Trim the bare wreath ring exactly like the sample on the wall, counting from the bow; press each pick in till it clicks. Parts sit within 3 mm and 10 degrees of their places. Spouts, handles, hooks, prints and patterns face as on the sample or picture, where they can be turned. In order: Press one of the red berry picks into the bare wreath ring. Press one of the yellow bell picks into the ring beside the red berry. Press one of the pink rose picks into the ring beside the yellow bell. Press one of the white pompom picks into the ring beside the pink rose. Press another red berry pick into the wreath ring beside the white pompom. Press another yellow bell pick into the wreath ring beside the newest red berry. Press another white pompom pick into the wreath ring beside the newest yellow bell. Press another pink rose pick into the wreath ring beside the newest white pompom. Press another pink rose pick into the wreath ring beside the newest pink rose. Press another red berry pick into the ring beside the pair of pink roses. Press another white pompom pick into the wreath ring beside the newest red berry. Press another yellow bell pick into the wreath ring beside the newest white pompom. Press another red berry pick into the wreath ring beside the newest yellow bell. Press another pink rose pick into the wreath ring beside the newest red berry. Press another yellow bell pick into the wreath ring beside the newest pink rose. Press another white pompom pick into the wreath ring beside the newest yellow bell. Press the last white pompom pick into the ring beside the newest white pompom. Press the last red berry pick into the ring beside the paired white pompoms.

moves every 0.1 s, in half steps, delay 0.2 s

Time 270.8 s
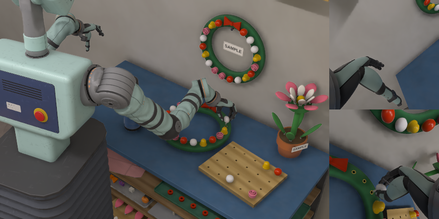C539 R563818627512599493597489522015t514525604i520552605m505553606e502769558 L428764690515597521447526419081t513510603i518411604m503410605e358768626

hold
hold
R498496496
hold
hold
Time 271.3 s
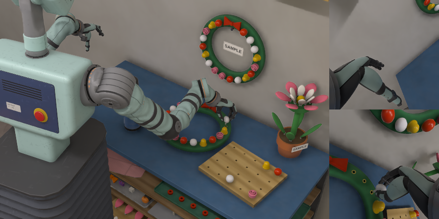C539 R563818627512599493597489522015t513524604i520551605m505553606e502769557 L428764690515597521447526419081t513510603i518411604m503410605e358768626

hold
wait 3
R500500500
R500502500
R500504500
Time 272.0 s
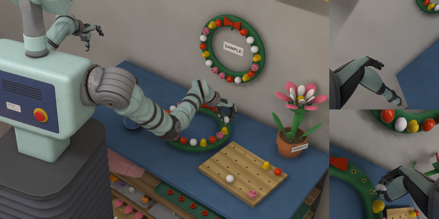C539 R563818627512599493597489522015t513524604i520551605m505553606e502769557 L428764690515597521447526419081t513510603i518411604m503410605e358768626

R498506498
R500506498
R500506498
R500508498
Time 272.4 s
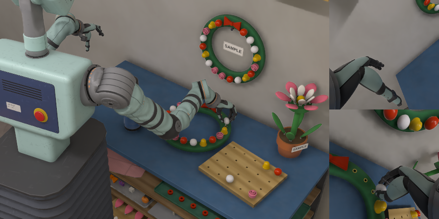C539 R564820627512599493597489522015t513524604i520551605m505553606e502768558 L428764690515597521447526419081t513510603i518411604m503410605e358768626

R498508498
hold
hold
hold
